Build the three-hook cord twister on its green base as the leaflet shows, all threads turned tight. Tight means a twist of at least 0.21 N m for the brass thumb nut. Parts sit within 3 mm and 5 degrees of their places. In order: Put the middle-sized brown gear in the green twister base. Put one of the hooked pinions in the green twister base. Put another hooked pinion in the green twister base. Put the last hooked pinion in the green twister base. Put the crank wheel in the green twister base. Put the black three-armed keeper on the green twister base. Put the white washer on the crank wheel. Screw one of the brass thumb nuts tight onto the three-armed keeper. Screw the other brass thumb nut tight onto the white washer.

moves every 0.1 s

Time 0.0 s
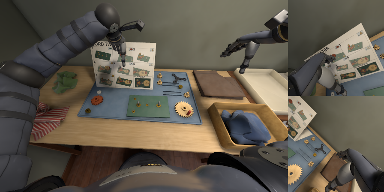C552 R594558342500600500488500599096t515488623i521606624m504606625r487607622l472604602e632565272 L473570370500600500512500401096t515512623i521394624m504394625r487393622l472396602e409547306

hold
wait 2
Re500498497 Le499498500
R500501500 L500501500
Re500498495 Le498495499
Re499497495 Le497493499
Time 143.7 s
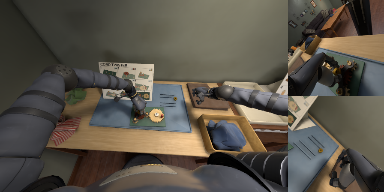C552 R590636349500600500489500599019t517524606i517570608m506543574r490540566l479539560e635551266 L491653333500600500432500573019t517470624i523436625m506435625r490457556l478459551e430555312

L502500502500555500500e532543499
L502500502500555500500e540536498
L503500502500552500500e539530495
L503500501500542501500e530524494
L502500500500531501500e520516495
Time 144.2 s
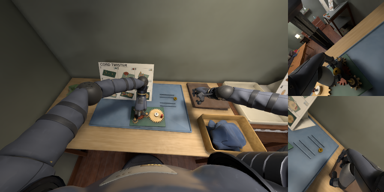C552 R589636349500600500489500599019t517524606i517570608m506543574r490540566l479539560e635551266 L491653334500600500517500599019t516469624i523436625m506433625r490457556l478459551e446573311

L502500500500520500500
L502500500500510500500t498484495i500505498m500510496e507505498
L502500500500504500500i500506498
Lt498486496i499505499
Lt498487496i499504499m500509497
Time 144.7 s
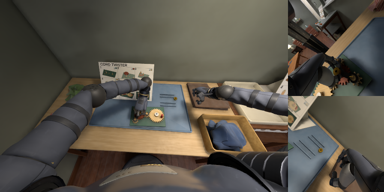C552 R590635349500600500489500599019t517524606i517570608m506543574r490540566l479539560e635551266 L491653334500600499531501595020t515469624i524435625m506433625r490457556l478459551e450575310

Lt499485495i499505499m499510496
Lt499482494i499507498m499512496
Le502493501
Le505487503
Lm500512495e505486503
Lm500511495e506487503
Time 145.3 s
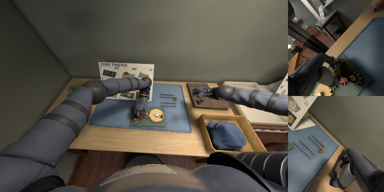C552 R590636349500600500489500599019t517524606i517570608m506543574r490540566l479539560e635551266 L491653334500600500531500595019t515469624i524436625m506433625r490457556l478459551e451571311

Lt500492497i499503499m500506498
L501499500500499500500t500501500i500499500m500500501e503493501
L501500500500497500500t500502500i500498500m500499500e501494500
L501500500500493500500t500503500i500497500m500497500
L500500500500484500500t500503500i500497500m500496499
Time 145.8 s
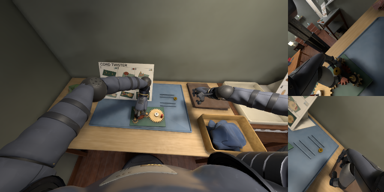C552 R589636349500600500489500599019t517524606i517570608m506543574r490540566l479539560e635551266 L492653334500600500523501597025t515472624i524432625m506430626r490457556l478459551e452568311

L499500499501474500500t500505500i500496500m500496500r500502502l500501501
L499500499501462500500t500505500m500499500r500501504l500501503
L499500499500450499500i499498500r500502507l501502507
L499500499500444499500t500502501
L499500499500443500500t500501501r500500504l500500503
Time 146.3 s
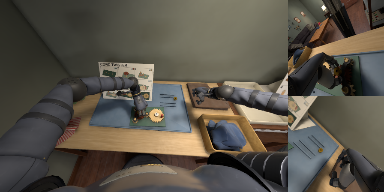C552 R590636349500600500489500599019t517524606i517570608m506543574r490540566l479539560e635551266 L492653334499600500442499581033t515477624i524429625m506429625r490459563l479461557e433568311

L500499499500443499500r500500502l500500502
L500499499500442499500r500501503l500500502e454481490
L500499499500446499500
L501500498501452499500
L502500498501457499500
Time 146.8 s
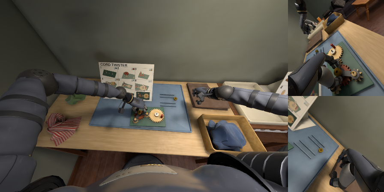C552 R590636349500600500489500599019t517524606i517570608m506543574r490540566l479539560e635551266 L492653333500600500400500494034t515477625i523429625m506429625r490460566l479461559e414556308

L501499499500471499500
L499499500500486500500
L499500500500493500500
L499500500500494500500
L500500500500493500500
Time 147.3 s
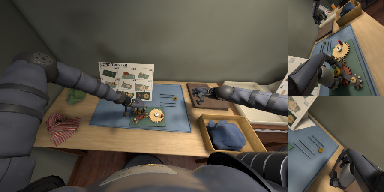C552 R590636349500600500489500599019t517524606i517570608m506543574r490540566l479539560e635551266 L492653333501600499405500469034t515477625i523429625m506429625r490460566l479461559e422543311

L502499500501493500500e507493501
L501500500501494500500
L499501500500493501500e500499500
L498500500500493501500
L499500499500493500500
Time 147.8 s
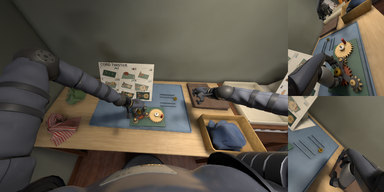C552 R589636349500600500489500599019t517524606i517570608m506543574r490540566l479539560e635551266 L492653333500600500410500457034t515477625i523429625m506429625r490460566l479461559e425541311

L500500499500493500500
L501500500500493500500
L501500500500494500500
L500500500500494500500
L499500500500493500500e500500500
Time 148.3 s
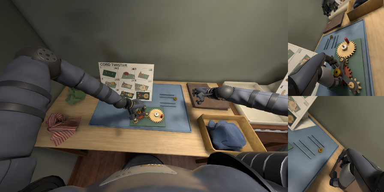C552 R589636349500600500489500599019t517524606i517570608m506543574r490540566l479539560e635551266 L492653333500600500416500446034t515477625i523429625m506429625r490460566l479461559e426540311

L499499500500493500500
L501499500500487500500e499503500
L502500500500468499500
L502501499500451499500e496528501
L502500499500445500500e486551498
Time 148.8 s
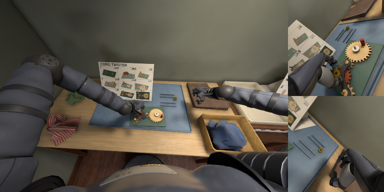C552 R589635349500600500489500599019t517524606i517570608m506543574r490540566l479539560e635551266 L493652333502600500460501409034t515477625i523429625m506429625r490460566l479461559e425545312

L499500499500445501500e488570493
L498500500500444501500e502573490
L498502500500442501500
L500501500500442501500
L502500500500445501500e537526497
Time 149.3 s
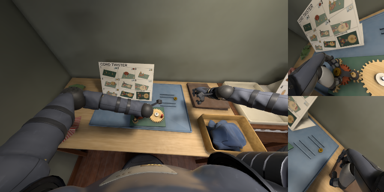C552 R589635349500600500489500599019t517524606i517570608m506543574r490540566l479539560e635551266 L492653333501600499561499421034t515477625i523429625m506429625r490460566l479461559e430577308

L501500500501456501500
L500500501501470501500e521510498
L499500501500485500500
L500499501501495500500
L500500500
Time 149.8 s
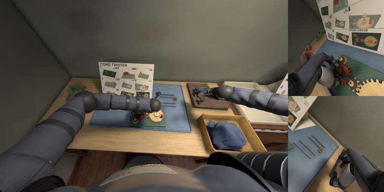C552 R590636349500600500489500599019t517524606i517570608m506543574r490540566l479539560e635551266 L492653333500600500587500450034t515477625i523429625m506429625r490460566l479461559e439582307

hold
Lt500494500i500504501m501505500
Li500511501m501511500
L500499500500501500500t500494500i500511500m500505500
Lt500495499i500507499m500500499
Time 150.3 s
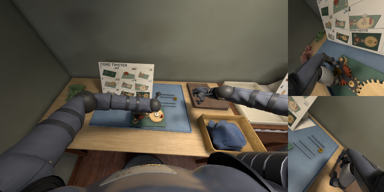C552 R590635349500600500489500599019t517524606i517570608m506543574r490540566l479539560e635551266 L492653333499600501586501449023t515472625i524436627m506434626r490460566l479461559e439582307

L501500499500502499500t500498499m500503499
Lt501490497i499507498m500508498r500500499l500500499
L501500500500503500500t501485496i498511497m499511497r500500497l501500497
L501500500500506500500t501483495i498512496m499511496
L501499499500510500500t501482494i498513496m499511495r500500497
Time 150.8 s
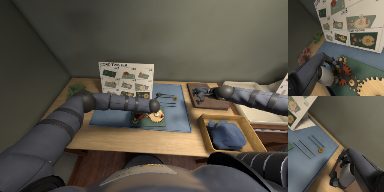C552 R590635349500600500489500599019t517524606i517570608m506543574r490540566l479539560e635551266 L492653333500600501582500443020t515470624i524437626m506435626r490460563l479461557e438582307

L501499499500520500500t502480493m500512495r500500497l501500498
L501500500500531500500l500500498e482484504
L501499500500543500500i498513496r500500497l500500498
L501500499499552499500r500500497l500500498
L501500500499555499500e458482495
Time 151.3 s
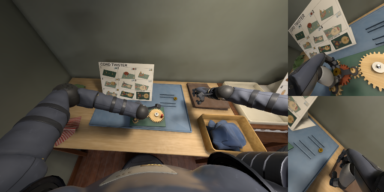C552 R590636349500600500489500599019t517524606i517570608m506543574r490540566l479539560e635551266 L492653333500600500521500402019t515471624i524438626m506435625r491460559l479461554e426573309

L501499500500556500500r499499498l500499498
L501500499500556500500e466471495
L500500499500555499500e478465498
L500500500499551499500i498511496m500510496r500499499l500499499
L501500500499548499500e508457507
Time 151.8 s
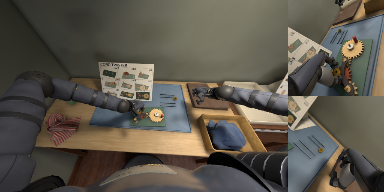C552 R590636349500600500489500599019t517524606i517570608m506543574r490540566l479539560e635551266 L492653333499600500427500431019t515472624i524439626m506436625r490459557l478459552e412557307

L500499500500543499500
L500499500500537499500r500499499l500499499
L501499501499534499500
L501499501499538499500e529490507
L501499501500547500500e518508505
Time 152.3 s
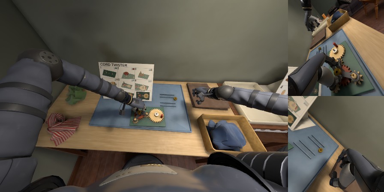C552 R589636349500600500489500599019t517524606i517570608m506543574r490540566l479539560e635551266 L492653333501600500400501501019t517472624i525438625m507437625r490458556l478458551e426542312

L501499500500553501500t499477492m499508497r500499500e510524504
Re500500501 L501499501500555500500e510536503
L501499501499556500500e515543501
L501499502500556501500e522546499
L501500502500555501500e533541498
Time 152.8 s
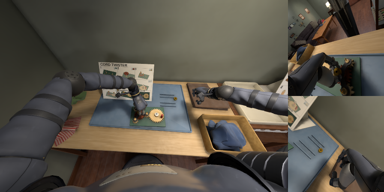C552 R590636349500600500489500599019t517524606i517570608m506543574r490540566l479539560e635551266 L492653333500600500453500588019t516471624i525437626m506436626r490457556l478458551e434561313

L501500502500555500500e538534496
L501499502500550500500e535528495
L501499502500540501500t500480494i497513496m500511496e527521494
L501500502501528500500e517515496
L501499501501517500500
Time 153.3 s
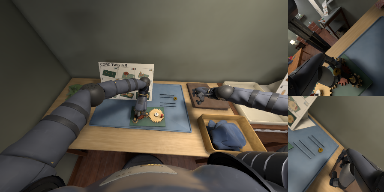C552 R589636349500600500489500599019t517524606i517570608m506543574r490540566l479539560e635551266 L491653334500600499526500596019t514470624i524437626m506435626r490457556l478458551e448574310

L501499501501509500500
hold
L501500501500500500500
hold
hold
Lt503480493
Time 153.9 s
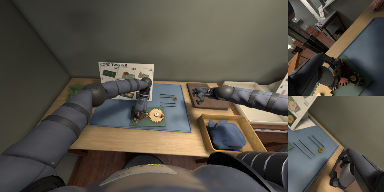C552 R589636349500600500489500599019t517524606i517570608m506543574r490540566l479539560e635551266 L491653334499600499532501595019t514470624i524437626m506435626r490457556l478458551e450574310

Le502494502
Le504489503
Le505487503
Lt502483495i498511497m500510496e505487503
Lt501493498i499505498m500504498
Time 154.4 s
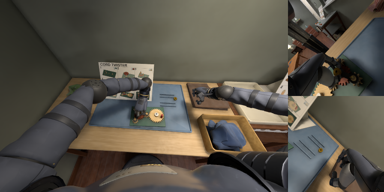C552 R589636349500600500489500599019t517524606i517570608m506543574r490540566l479539560e635551266 L491653334499600499532501595019t514470624i524437626m506435626r490457556l478458551e452569311

Lt500501500i500499500m500499500e502494501
L501500502501495499500t500502500i500498500m500498500
L501500501501491500500t500503500i500497500m500497500
L501500500500482500500t500504500i500497500m500497500
L501501499500471499500t500505500i499493499m500495499r500501502l500502503
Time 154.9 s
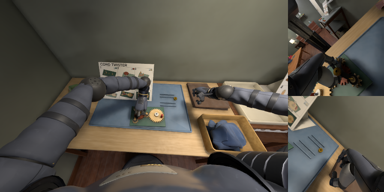C552 R589635349500600500489500599019t517524606i517570608m506543574r490540566l479539560e635551266 L491653334499600500518500598027t514474624i524433626m506431626r490457556l478458551e451568312

L500501499501458499500i499493499m500497499r500502506l500501503
L500500499500448499500t501503500i499496499r500501505l501502506
L500499499500444499500i500499500m501501500r500501503l500500504e446494496
L500500499500443499500i500501500r500500502l500500503
L500500499500442499500r500500502l500500502
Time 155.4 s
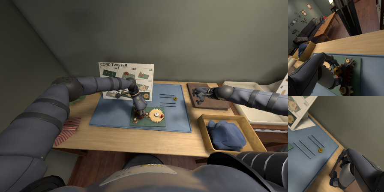C552 R590636349500600500489500599019t517524606i517570608m506543574r490540566l479539560e635551266 L492653334499600500430499572035t515478624i523427625m506429625r490459562l478460557e426566310

L501500498500442499500i500501500r500500502
L501499498500446499500r500500502
L502499498501451499500r500500502l501500501e496458503
L502499499501459499500
L501499500500475499500r500501501
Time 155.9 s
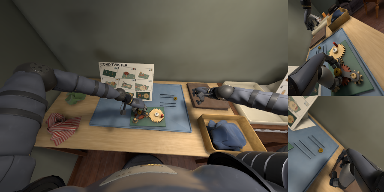C552 R590635349500600500489500599019t517524606i517570608m506543574r490540566l479539560e635551266 L492653333500600500401500484034t515478624i523428625m507429625r490459565l479460559e418548310

L500499500500488500500r500501501l500501501
L499500500500493500500
L499500500500494500500
L501500499500494500500
L501499499501494500500e505496501
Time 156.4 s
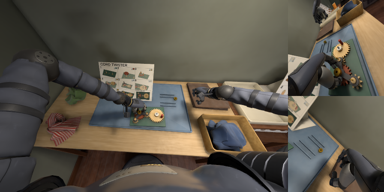C552 R590635349500600500489500599019t517524606i517570608m506543574r490540566l479539560e635551266 L492653333500600499406500467034t515478624i523428625m507429625r490460566l479461560e424541311

L500499500500493500500
L498501500500493500500e500500500
L499501500500493500500
L500500499500493500500e502498500
L501499499500493500500
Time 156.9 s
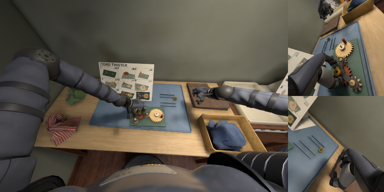C552 R590635349500600500489500599019t517524606i517570608m506543574r490540566l479539560e635551266 L492653333501600500411500455034t515478624i523428625m507429625r490460566l479461560e425540311

L501500500500493500500
L500500500500494500500e502501501
Re499499500 L499500500500494500500
L499500500500493500500e500501500
L500500499500493500500
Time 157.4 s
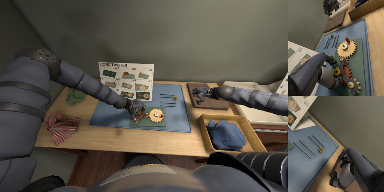C552 R590636348500600500489500599019t517524606i517570608m506543574r490540566l479539560e635551266 L492653333501600500418500443034t515478624i523428625m507429625r490460566l479461560e426540311

L502499500501482500500e498506500
L503500501500461500500e493521500
L501501500500448500500e487542498
L499500499500445501500e484563494
L498500499500445501500e496570491
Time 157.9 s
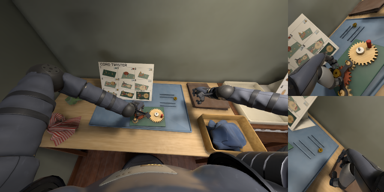C552 R589635349500600500489500599019t517524606i517570608m506543574r490540566l479539560e635551266 L493652333501600500476500403034t515478624i523428625m507429625r490460566l479461560e420557310

L498501500500444500500
L501501500500442500500
L502500500500442501500
L501500500501448501500e537522498
L500500500501460501500
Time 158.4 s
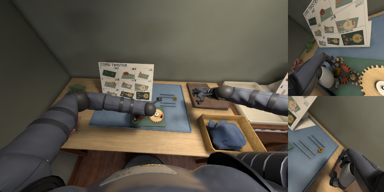C552 R589636349500600500489500599019t517524606i517570608m506543574r490540566l479539560e635551266 L492653333500600500572499431034t515478624i523428625m507429625r490460566l479461560e434580308

L500499501501474501500
L500500500500489500500
hold
L500500500500500500500
hold
Lt500493500i500507500m500508500
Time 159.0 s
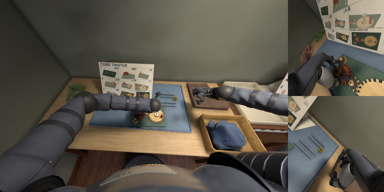C552 R589636349500600500489500599019t517524606i517570608m506543574r490540566l479539560e635551266 L492653333500600500586500450034t515478624i523429625m507429626r490460566l479461560e439583307

Lt500496500i500504500m500503500
L500500500500501500500t500493499m500504499r500500499l500500499
Lt501488497i499504498m499506497r500500497l501500497
L501500500500502500500t502482495i499508498m499509496
Lt501488496i499506498m499508497r500500497l501499497
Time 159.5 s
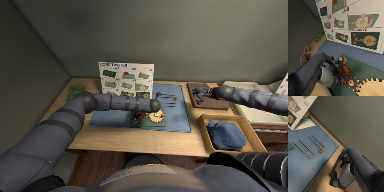C552 R589636349500600500489500599019t517524606i517570608m506543574r490540566l479539560e635551266 L492653333500600500585500448021t516469623i523433625m506433625r490460563l479461557e439583307

L500499500501503500500t501488496i499508498m500510497r500500497l501500497
L500499500501507500500r500500497
L500500500500513500500r500500497l500500498e493491503
L500500500500522500500t500486496r500500497l500500498
L501499500500534500500t500487497i500507499m500508497l500500498
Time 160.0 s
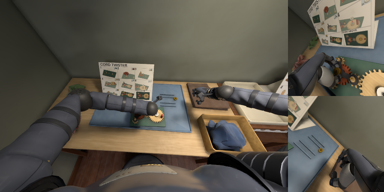C552 R589636349500600500489500599019t517524606i517570608m506543574r490540566l479539560e635551266 L492653333499600501567501426020t515470623i523434625m506434625r491460559l479461553e436580308

L501500500499546499500t500490498i500505499m500507498r499499498l500499498e470476504
L500500500499553499500e461479499
L499500500500555500500t501488497
L500500500500556500500t501485496m500508497r500499499l500499499
L500500500500556499500t501483494i499505498m500509496e468470495
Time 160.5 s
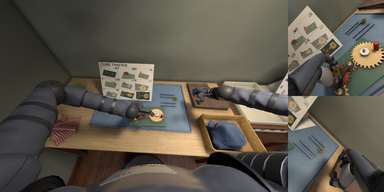C552 R590636349500600500489500599019t517524606i517570608m506543574r490540566l479539560e635551266 L492653333499600500472500404020t515470624i523436625m506434625r490459557l479459551e416568307

L499500501500554499500t501482494i499506498r500498499l500499499
L500500501500550499500e496462503
L500500502500546499500
L500500502499540500500
L500500502499534500500
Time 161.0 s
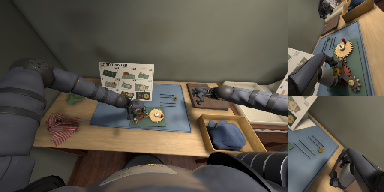C552 R590636349500600500489500599019t517524606i517570608m506543574r490540566l479539560e635551266 L492653333500600500408500461020t516470624i523436624m506434625r490458556l478458551e417547309

L501499503500531499500
L502499503500534499500e523492505
L502499503500542500500e516506504
L502500502500549501500e513519504
Re500500500 L503500502500553500500e511534503
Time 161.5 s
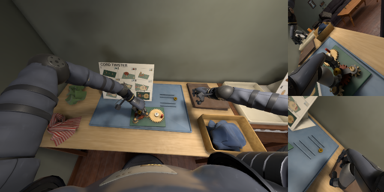C552 R590636349500600500489500599019t517524606i517570608m506543574r490540566l479539560e635551266 L492653333501600500408500539020t517470624i523436624m506435624r490458556l478458551e428546312

L502499502499555500500e514543502
L502500502500555501500t498482494i499505499m500507498e523546501
L502500503500555501500e532543498
L502500502500555500500e537537496
L502500502500552500500t498484494i499507498m500510496e537530495
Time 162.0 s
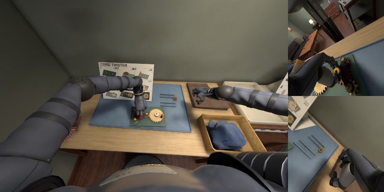C552 R589636349500600500489500599019t517524606i517570608m506543574r490540566l479539560e635551266 L491653334501600500489500599020t516469623i523435625m506434625r490458556l478458551e440567312

L502500501500542501500e529523494
L502500501500530501500e520517494
L502500501500519500500
L501500500500510500500
L501500500501504500500t498488497i499504499m500509497r500499499
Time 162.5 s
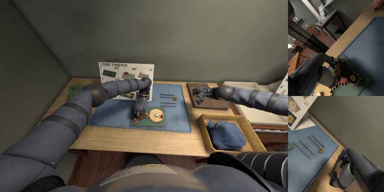C552 R589636349500600500489500599019t517524606i517570608m506543574r490540566l479539560e635551266 L491653334500600499531501595020t515469623i523435625m506434625r490458556l478458551e450575310

Lt498490497i499503499m500507497
Lm500508497
Lt499487496i499505499m500509497
Lt499490497i500504499m500508497
Le503496502
Le505491503
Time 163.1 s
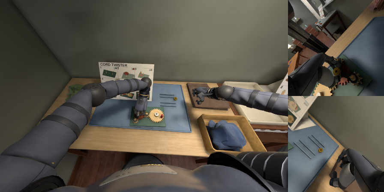C552 R589636349500600500489500599019t517524606i517570608m506543574r490540566l479539560e635551266 L491653334500600500531500595020t515469623i524435625m506433625r490457556l478458551e450574310

Lt499489497e505488503
L501500500500500500500t499488496e507487503
Lt499494499i499502500m500504499e506490502
L501500500500499500500t500501500i500499500m500499500
L500500500500497500500t500502500i500498500m500499500
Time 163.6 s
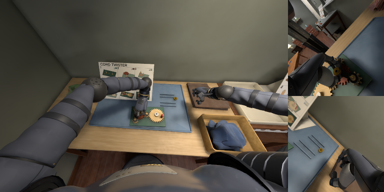C552 R589635349500600500489500599019t517524606i517570608m506543574r490540566l479539560e635551266 L491653334500600500531500595022t515470624i524434625m506432625r490457556l478458551e453568311

L500500500500494500500t500503500i500497500m500497500
L500500500500485500500t500503500i500497500m500497500e492499501
L500500500500473500500
L499500499500463500500t500503500m500499500r500501502l500501501
L499500499500454499500t500503501i500499500r500502506l500502505
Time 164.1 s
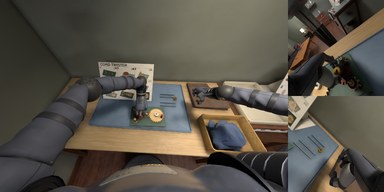C552 R589636349500600500489500599019t517524606i517570608m506543574r490540566l479539560e635551266 L491653334499600500492500600029t515474623i524430625m506429625r490457556l478459551e445568312

L499500499500449499500t500503501i500499500r500501504l500501504
L499499499500448500500t500503501r500503504l501502504
L500499499500448500500i500499500r500502504l501501504e452489493
L501499499501448499500l501501504
L500500498501448499500
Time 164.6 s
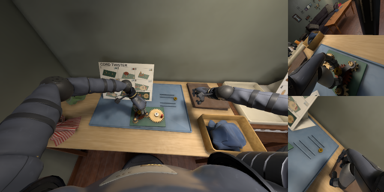C552 R589636349500600500489500599019t517524606i517570608m506543574r490540566l479539560e635551266 L492653334499600500412499548034t515477625i524429625m506429625r490461563l479461558e419564309

L500500498500448499500r500500502
L500499499500459499500
L500499499501476499500r500499501l500500501
L501500499501486500500r500499501
L501500499500489500500
